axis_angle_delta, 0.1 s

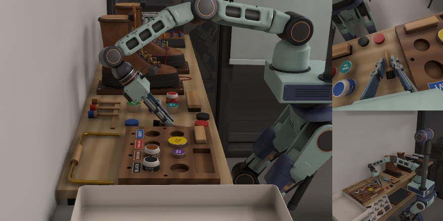R 485 238 28, -64 1 -77, 2 100 0, 22. Base. Camera 536 1825 687, -3 -93 -37, -100 3 1

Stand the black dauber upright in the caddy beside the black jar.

position: -0.2 0.0 -0.3; rotation: -1.00 0.05 0.06 0.4
base: 0.0 0.0 0.0
